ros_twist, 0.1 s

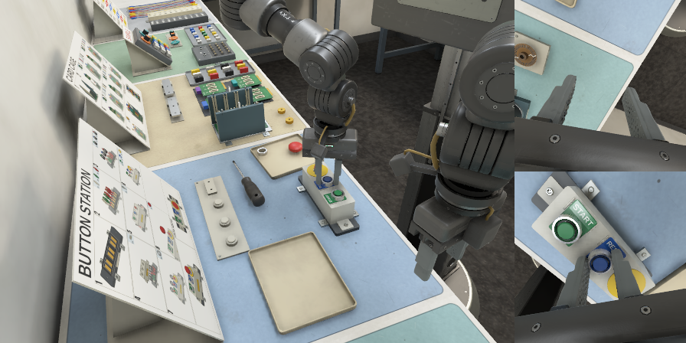R 400 -24 74, 0 0 -100, 70 -71 0, 27. L 486 292 171, 0 0 -100, -100 10 0, 56. Base. Camera 862 434 617, -41 -67 -62, -82 57 -8

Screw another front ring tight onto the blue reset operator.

right_twist: {linear: {x: 0.000, y: 0.000, z: 0.000}, angular: {x: 0.01, y: 0.00, z: -0.03}}
right_gripper: {position: 0.038}
left_twist: {linear: {x: 0.000, y: 0.000, z: 0.000}, angular: {x: 0.00, y: 0.00, z: 0.00}}
left_gripper: {position: 0.056}
cmd_vel: {linear: {x: 0.000, y: 0.000}, angular: {z: 0.00}}
